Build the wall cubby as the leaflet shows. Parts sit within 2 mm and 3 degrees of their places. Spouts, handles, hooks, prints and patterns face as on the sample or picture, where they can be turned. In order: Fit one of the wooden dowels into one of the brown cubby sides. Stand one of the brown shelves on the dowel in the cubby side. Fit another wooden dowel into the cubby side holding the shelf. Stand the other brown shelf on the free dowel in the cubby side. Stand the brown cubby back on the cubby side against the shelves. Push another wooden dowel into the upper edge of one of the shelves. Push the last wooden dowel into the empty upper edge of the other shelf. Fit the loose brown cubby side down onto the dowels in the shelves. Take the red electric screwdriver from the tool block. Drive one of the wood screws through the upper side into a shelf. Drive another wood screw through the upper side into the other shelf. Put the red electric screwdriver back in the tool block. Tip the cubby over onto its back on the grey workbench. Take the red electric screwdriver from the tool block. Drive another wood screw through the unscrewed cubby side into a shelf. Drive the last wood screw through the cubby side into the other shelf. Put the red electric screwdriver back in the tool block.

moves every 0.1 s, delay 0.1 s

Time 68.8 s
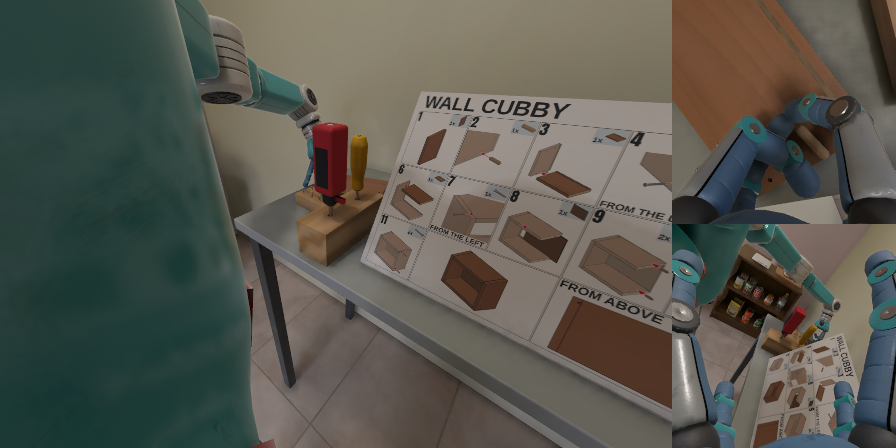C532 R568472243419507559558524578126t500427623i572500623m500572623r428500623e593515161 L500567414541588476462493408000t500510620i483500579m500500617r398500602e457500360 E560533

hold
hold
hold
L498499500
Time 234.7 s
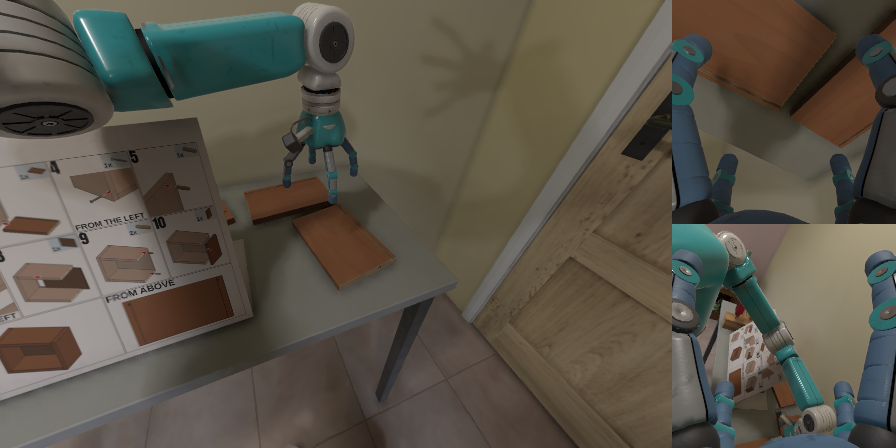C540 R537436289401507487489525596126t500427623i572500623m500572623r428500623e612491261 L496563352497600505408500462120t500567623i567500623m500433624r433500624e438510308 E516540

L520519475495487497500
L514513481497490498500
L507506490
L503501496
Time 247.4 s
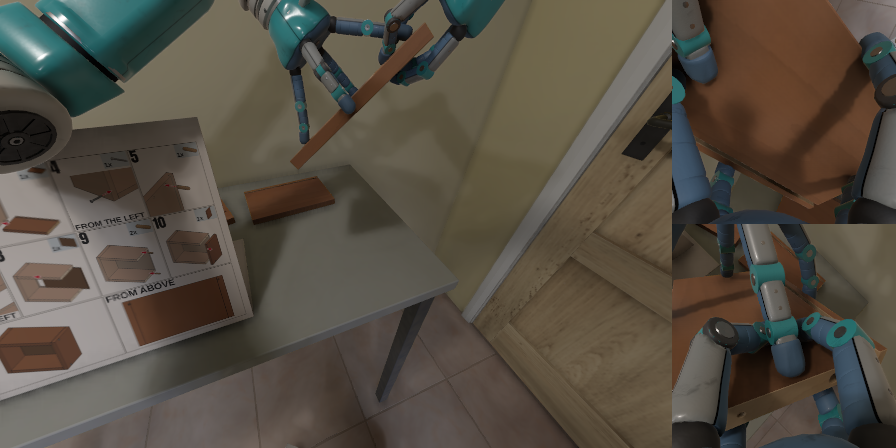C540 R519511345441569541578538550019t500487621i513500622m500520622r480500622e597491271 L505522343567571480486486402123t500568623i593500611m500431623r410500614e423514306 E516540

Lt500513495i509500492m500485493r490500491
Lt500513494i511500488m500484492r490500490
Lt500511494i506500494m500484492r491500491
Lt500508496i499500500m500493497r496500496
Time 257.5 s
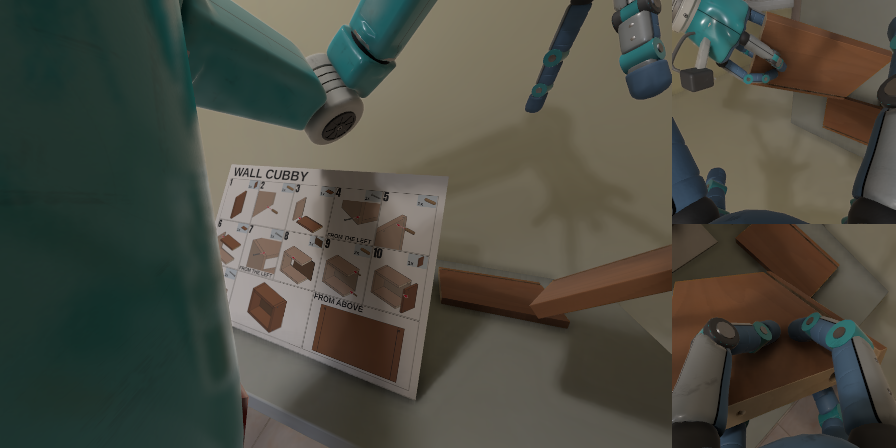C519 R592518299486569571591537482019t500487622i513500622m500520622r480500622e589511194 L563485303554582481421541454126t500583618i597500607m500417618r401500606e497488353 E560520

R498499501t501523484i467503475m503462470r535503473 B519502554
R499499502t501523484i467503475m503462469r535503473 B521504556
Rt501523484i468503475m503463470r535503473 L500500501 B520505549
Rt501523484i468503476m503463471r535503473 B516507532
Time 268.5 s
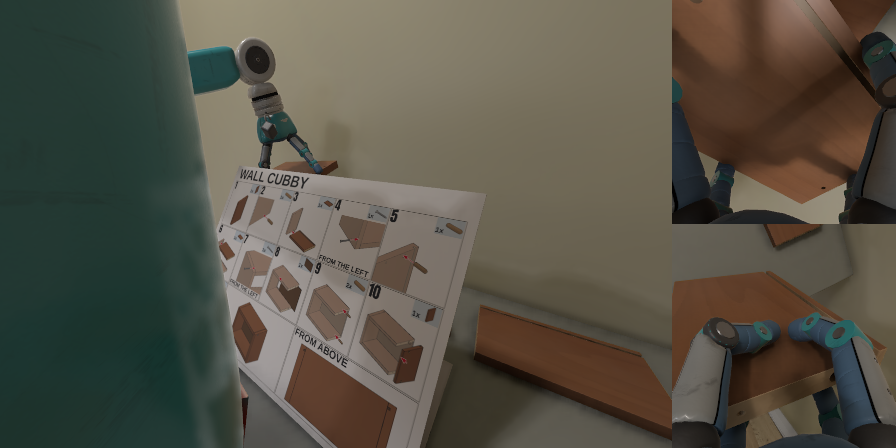C519 R594515248510582556599500483019t500487622i513500623m500520622r480500622e598509158 L480514389525595520437532429123t500568623i591500613m500432623r411500614e405485346 E560520

Rt501522485i469505478m505463469r534504475 L537468480505507495500
Rt501522485i469505477m505462469r534504475 L537469480505507495500
Rt501522485i469505477m505462469r534505475 L537470479506507495500
Rt501522485i469505477m505463469r534505475 L538470479506508495500
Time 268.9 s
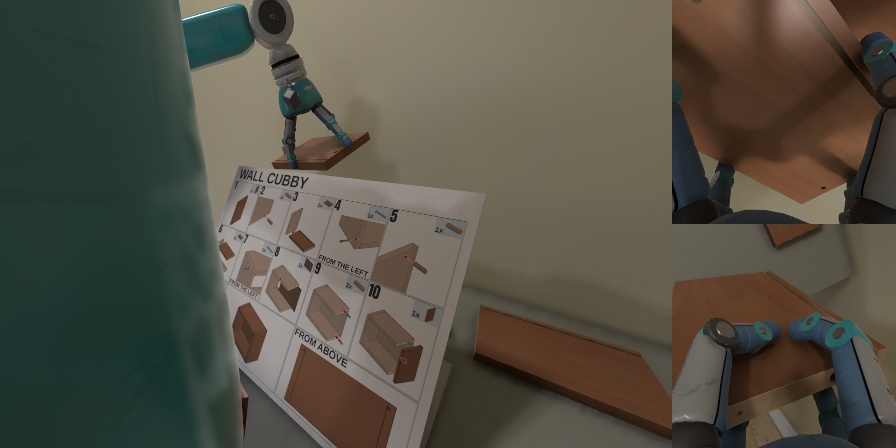C519 R594515248510582556599500483019t500487622i513500623m500520622r480500622e598509158 L496502381534591525433542439123t500568623i591500613m500432623r411500614e412475350 E560520

Rt501522485i469505478m505463469r534505475 L538472478505508495500
Rt501522485i469505478m505463469r534505475 L539473478505508495500
Rt502522485i469505477m505462469r534505475 L539475478506508494500
Rt502522485i469505477m505462469r534505475 L537476479506507494500
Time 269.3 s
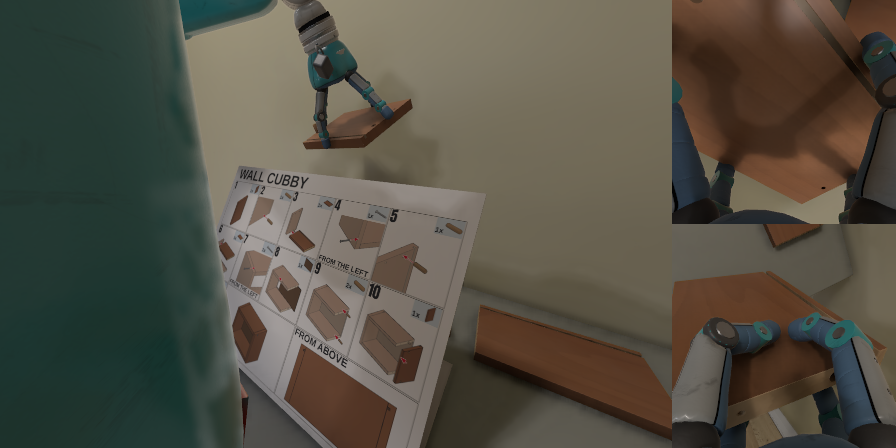C519 R594515249510582556599500483019t500487622i513500623m500520622r480500622e598509158 L512492373542587527430550449123t500568623i591500613m500432623r411500614e419458351 E560520

Rt502522485i469505478m505463469r534505475 L531480482505506496500
Rt502522485i469505478m505463469r534505475 L523484486503505497500
Rt502522485i469505478m505463469r534505475 L513491492502503498500
Rt502522485i469505477m505462468r534505475
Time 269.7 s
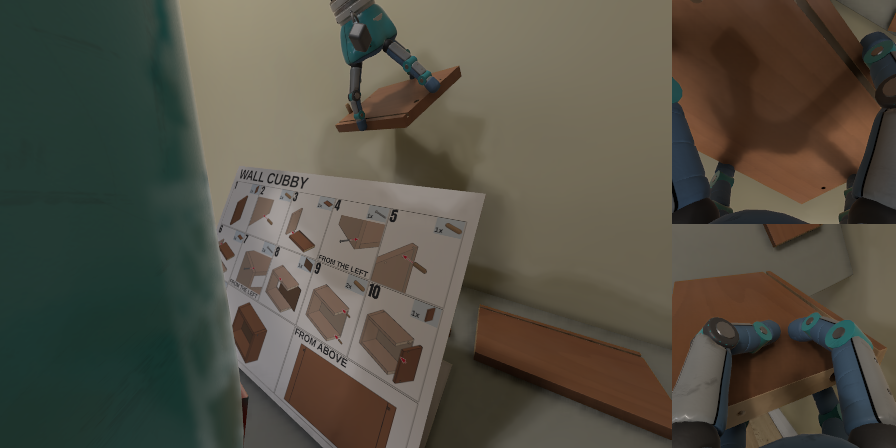C519 R594515249510582556599500483019t500487622i513500623m500520622r480500622e598509158 L524485366549582529429557458124t500568623i591500613m500432623r411500614e426442347 E560520

Rt502522485i469505477m505462468r534505475
Rt502522485i469505478m505463469r534505475
Rt502522485i470505478m505463469r534505475
Rt502522485i469505478m505463469r534505475
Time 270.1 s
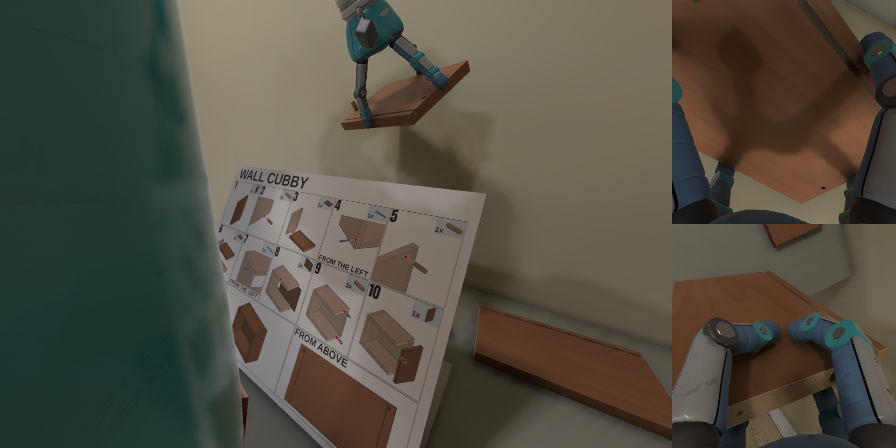C519 R594515249510582556599500483019t500487622i513500623m500520622r480500622e598509158 L525485366549582529429557459124t500568623i591500613m500432623r411500614e426442347 E560520

R500497499t502522485i469505477m505462468r533505475
Rt502522485i469505477m505462468r533505475
Rt502522485i469505478m505463469r533505475
Rt502522485i470505478m505463469r533505475
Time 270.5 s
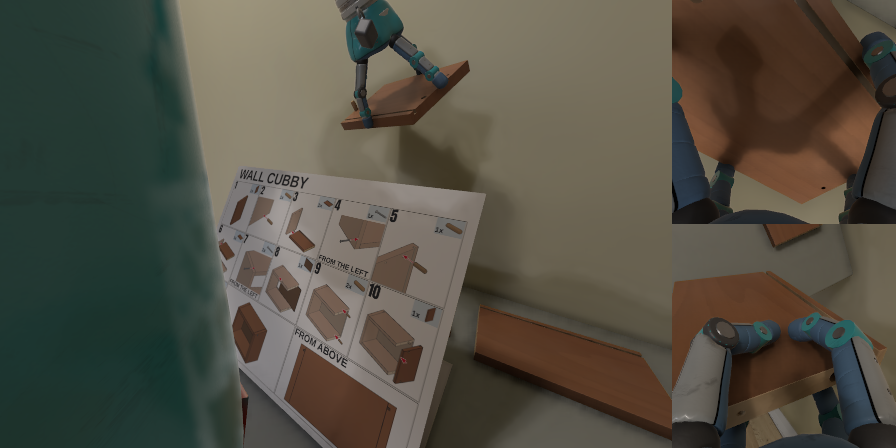C519 R595515248510582556599500483019t500487622i513500623m500520622r480500622e598509158 L525485366549582529429557459124t500568623i591500613m500432623r411500614e426442347 E560520

Rt502522485i469505478m505463469r533505475
Rt502522485i469505477m505462468r533505475
Rt502522485i469505477m505462468r533505475 B497500500
Rt502522485i469505478m505463469r533505475 B487500500
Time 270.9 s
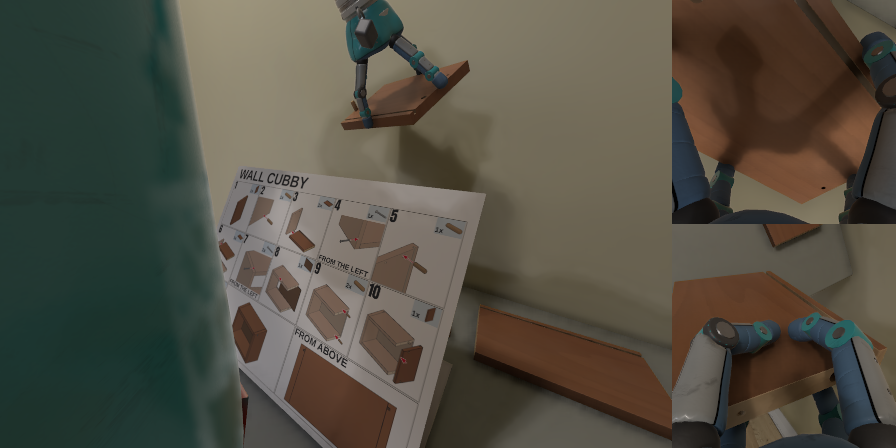C519 R595515248510582556599500483019t500487622i513500623m500520622r480500622e598509158 L525485366549582529429557459124t500568623i591500613m500432623r411500614e426442347 E560520

Rt502522485i470505478m505463469r533505475 B472500500
Rt502522485i469505478m505463469r533505475 L495495497500500499500 B459500500
Rt502521485i469505477m505462468r533505475 L494495496 B451500501
Rt502521485i469505477m505462468r533505475 B451500501
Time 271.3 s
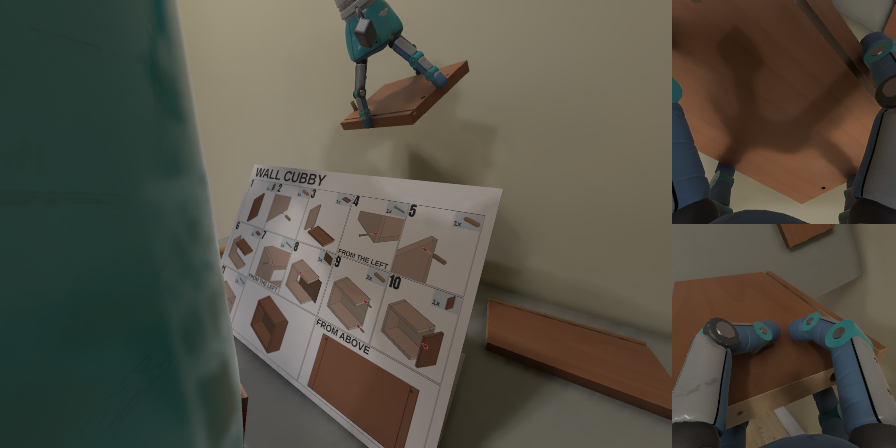C519 R594515248510582556599500483019t500487622i513500623m500520622r480500622e596509157 L525485366549582529429557458124t500568623i591500613m500432623r411500614e423442346 E560520

Rt502521485i469505478m505463469r533505476 B458500501
Rt502521485i470505479m505463469r533505476 B470500501
Rt502521485i470505478m505462468r533505475 B485500501
Rt502521485i469505477m505462468r533505475
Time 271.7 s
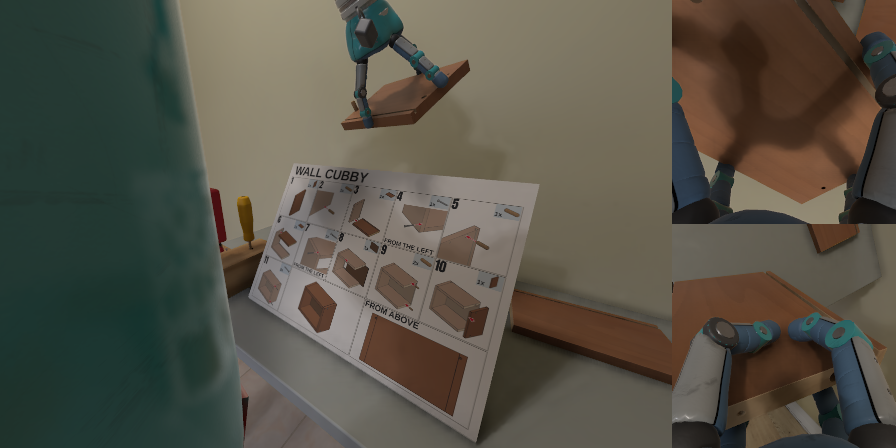C519 R595515248510582556599500483019t500487622i513500623m500520622r480500622e599509158 L525485366550582529429557459124t500568623i591500613m500432623r411500614e426442347 E560520

Rt502521485i469505477m505462468r533505475
Rt502521486i470505479m505463469r533505476
Rt502521486i470505479m505463469r533505476
Rt502521485i469505478m505462468r533505475
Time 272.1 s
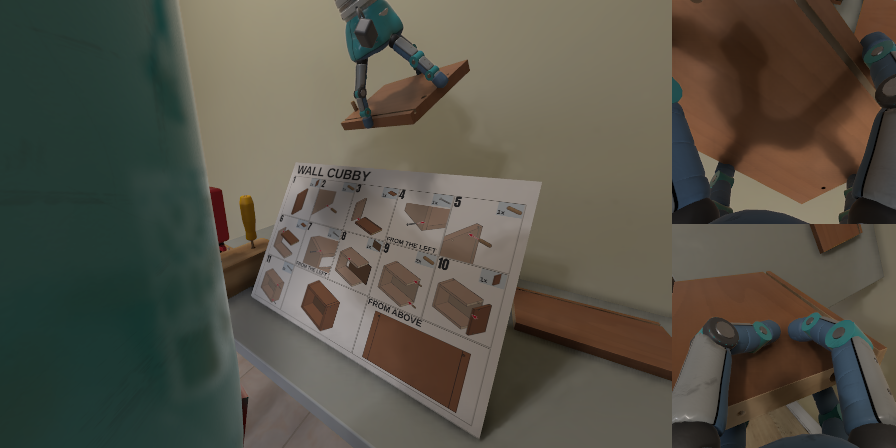C519 R595515248510582556599500483019t500487622i513500623m500520622r480500622e598509158 L525485366549582529429557458124t500568623i591500613m500432623r411500614e426442347 E560520

Rt502521486i469505478m505462468r533505476
Rt502521485i469505478m505462468r533505476
Rt502521486i470505479m505463469r533505476
Rt502521486i470505479m505463469r533505476
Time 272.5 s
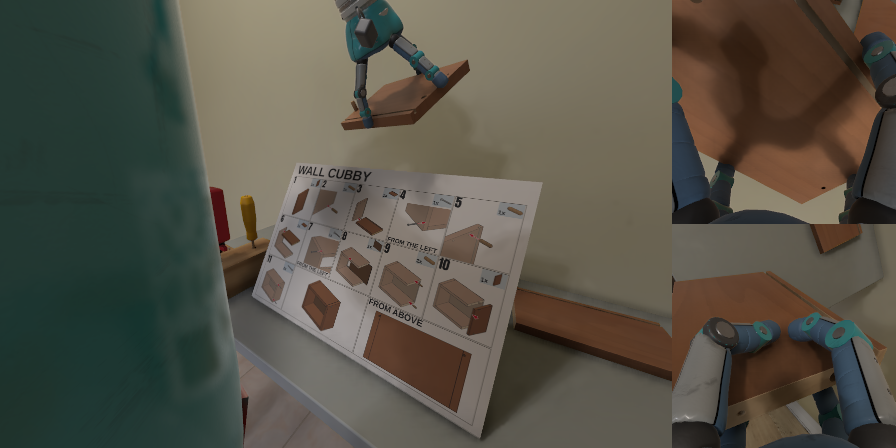C519 R595515248510582556599500483019t500487622i513500623m500520622r480500622e598509158 L525485366549582529429557458124t500568623i591500613m500432623r411500614e426442347 E560520

R499498499t502521485i469505478m505462468r533505476 E498501
Rt502521486i469505478m505462468r533505476 E484505
Rt502521486i469505478m505462468r533505476 E457513
Rt502521486i470506479m505463469r533505476 E424523
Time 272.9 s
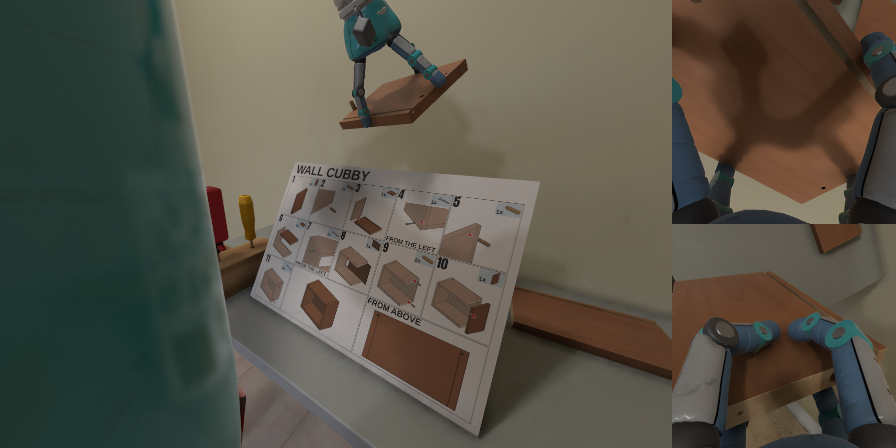C521 R593515254506582557599500489019t500487622i513500623m500520622r480500622e603509164 L516485367548582532432557454124t500568623i591500613m500432623r411500614e419442342 E556521

R499498499t502521486i470506479m505463469r533505476 E392533
Rt502521485i469506478m505462468r533505476 E369540
Rt502521486i469505478m505462468r533505476 E358544
Rt502521486i469506478m505462468r533505476 E360543
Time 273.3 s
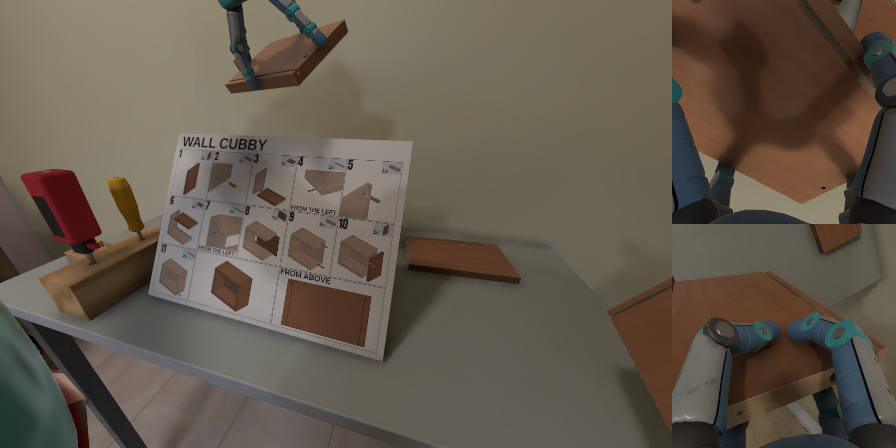C530 R569512298477582553592500540019t500487622i513500623m500520622r480500622e621505224 L447482358526582551463557427124t500568623i591500613m500432623r411500614e374438288 E527530

Rt502521486i470506479m505463469r533505476 E374538
Rt502521486i470506479m505463469r533505476 E400530
Rt502521485i469506478m505462468r533505476 E435520
Rt502521486i469506478m505462468r533505476
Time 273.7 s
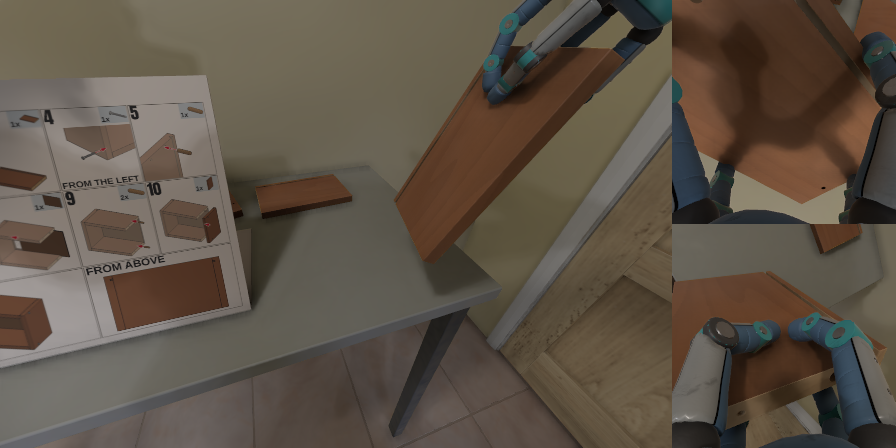C537 R533509322457582538566500575019t500487622i513500623m500520622r480500622e612503277 L397479324501582557498557418124t500568623i591500613m500432623r411500614e361436229 E501537

Rt502521486i470506478m505462468r533505476
Rt502521486i470506479m505463469r533505476
Rt502521485i470506478m505462468r533505476
Rt502521486i469506478m505462468r533505476
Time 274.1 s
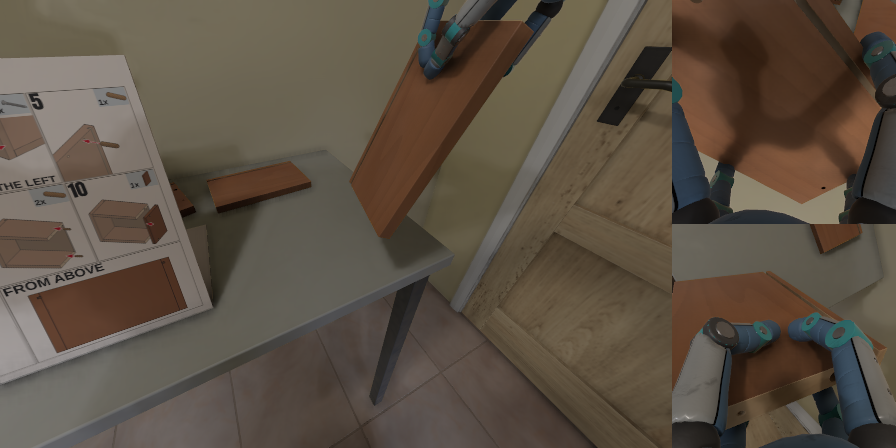C539 R526508324454582534560500580019t500487622i513500623m500520622r480500622e608502286 L390478316497582557505557418124t500568623i591500613m500432623r411500614e361435219 E497539

Rt502521486i469506478m505462468r533505476
Rt502521485i470506478m505462468r533505476
R511498498t502521486i470506479m505463469r533505476
R525498498t502521486i470506479m505462469r533505477
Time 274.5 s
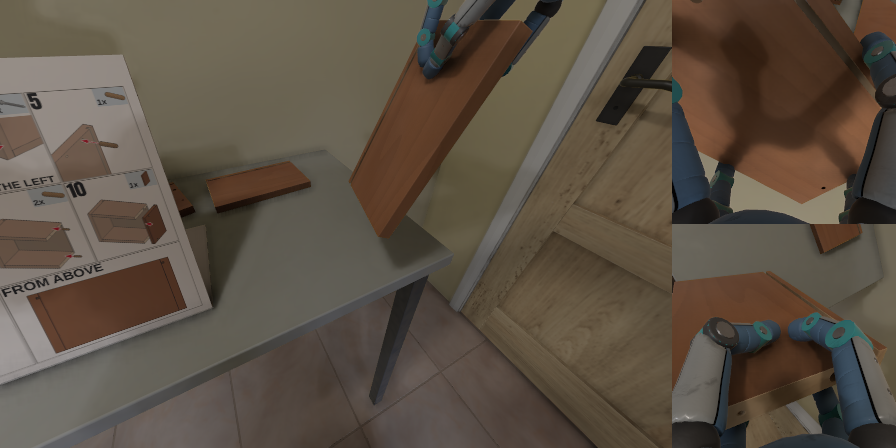C539 R528508324454582534560500580019t500487622i513500623m500520622r480500622e610502285 L390479316497582557505557418124t500568623i591500613m500432623r411500614e362435219 E497539

R539498497t502521486i469506478m505462468r533505476
R548498497t502521486i469506478m505462468r533505476
R545498497t502521486i470506479m505462468r533505476
R535498497t502521486i470506479m505462468r533505476
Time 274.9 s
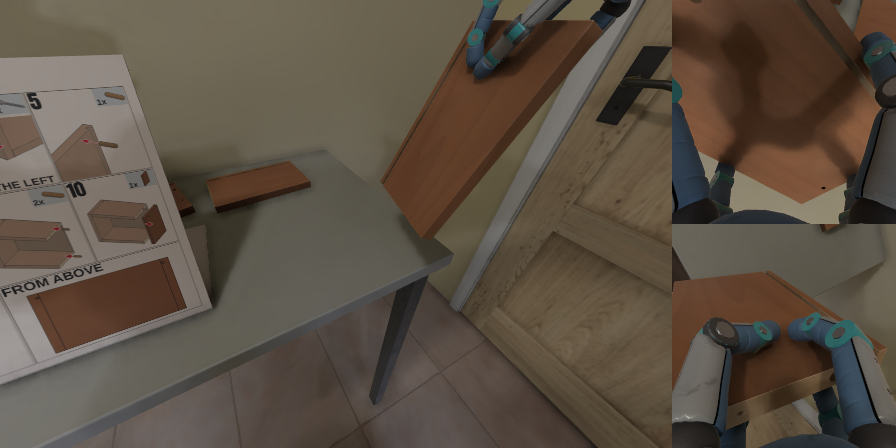C539 R546508323454582534560500580019t500487622i513500623m500520622r480500622e624502274 L390478316497582557505557418124t500568623i591500613m500432623r411500614e361435219 E497539

R520498498t502521486i470506478m505462468r533506476
R508498499t502521486i469506478m505462468r533506476
Rt502521486i469506478m505462468r533506476
Rt502521485i470506478m506462468r533506476
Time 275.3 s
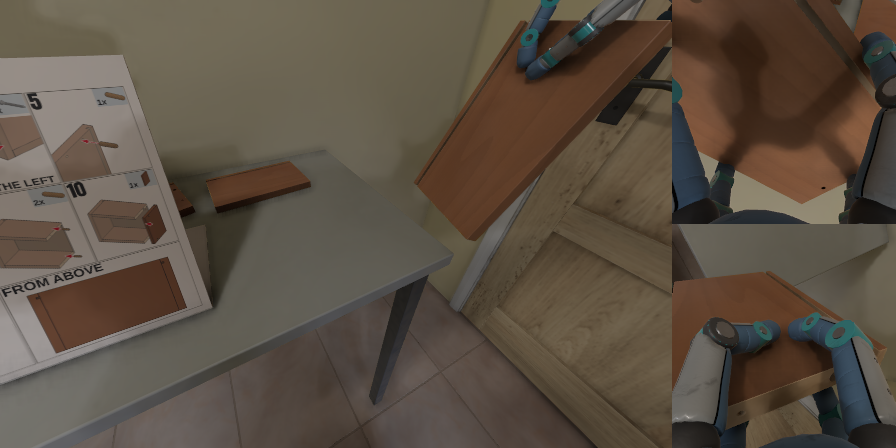C539 R551508323454582534560500580019t500487622i513500623m500520622r480500622e627501270 L390478316497582557505557418124t500568623i591500613m500432623r411500614e361435219 E497539

Rt502521486i470506479m506462469r532506477
Rt502521486i470506479m506462468r532506477
Rt502521486i469506478m506462468r532506476 L499497498
Rt502521486i469506478m506462468r532506477 L497497498500499500500
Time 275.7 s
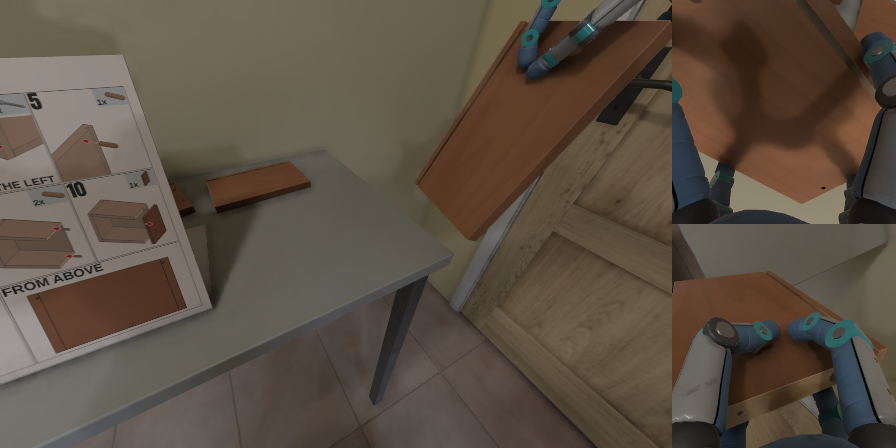C539 R551508323454582534560500580019t500487622i513500623m500520622r480500622e627501270 L390478316497582557505557418124t500568623i591500613m500432623r411500614e361436219 E497539

Rt502521486i470506479m506462469r532506477 L496497497
Rt502521486i470506479m506463469r532506477 L495497497501499500500e498502496
Rt502521486i470506479m506462468r532506477 L493496496501498500500e498502495
Rt502521486i469506478m506462468r532506477 L493496496501498500500e498504496
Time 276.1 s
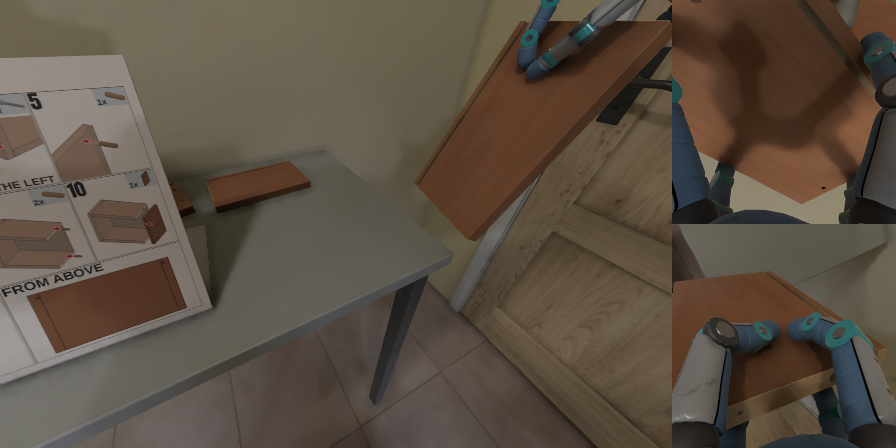C539 R551509323454582534560500580019t500487622i513500623m500520622r480500622e627501270 L388478315496582558506558419124t500568623i591500613m500432623r411500614e360437218 E497539

Rt502521486i469506478m506462468r532506477 L494497496501498500500e497507497
Rt502521486i470506479m506462468r532506477 L494497497501498500500e496507497
Rt502521486i470506479m506463469r532506477 L494498497e496507498
Rt502521486i470506479m506462468r532506477 L496499497500499500500e496508499
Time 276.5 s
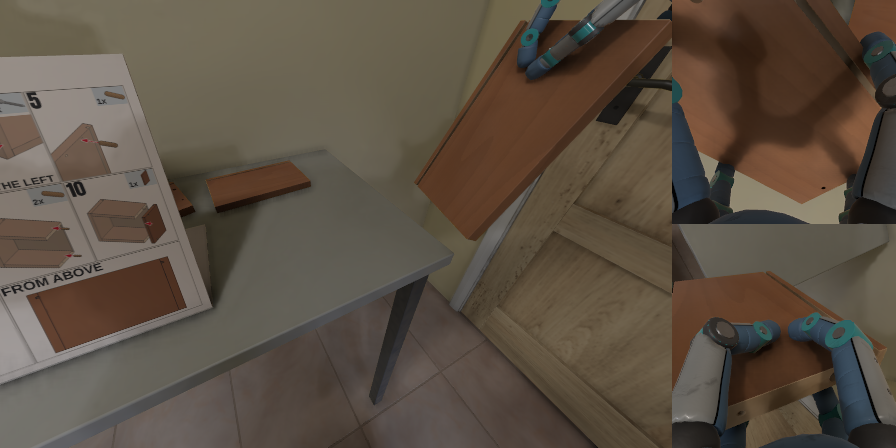C539 R551508323454582534560500580019t500487622i513500623m500520622r480500622e627501270 L385478314495581558509558419124t500568623i591500613m500432623r411500614e359440216 E497539

Rt502521486i469506478m506462468r532506477 L498499498500499499500e496509501
Rt502521486i469506478m506462468r532506477 Le496508502
Rt502521486i470506479m506462468r532506477 L501499499
Rt502521486i470506479m506463468r532506477 L504499500500501500500e497507505
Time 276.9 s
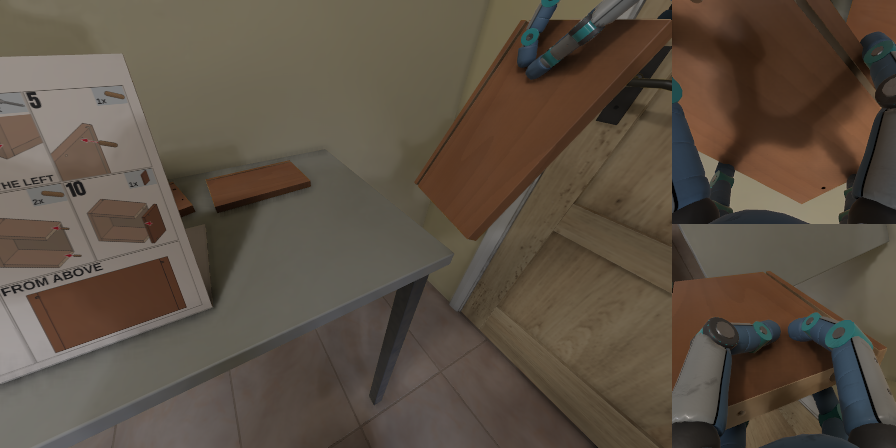C539 R551508323454582534560500580019t500487622i513500623m500520622r480500622e627501270 L384478314495581558510558419124t500568623i591500613m500432623r411500614e357443217 E497539

Rt502521486i470506479m506462468r532506477 L505499501e497507506
Rt502521486i470506478m506462468r532506477 L506498502500502500500e498505507
Rt502521486i470506479m506462468r532506477 L506498501499502500500e499503507
Rt502521486i470506479m506462468r532506477 L506498501499502500500
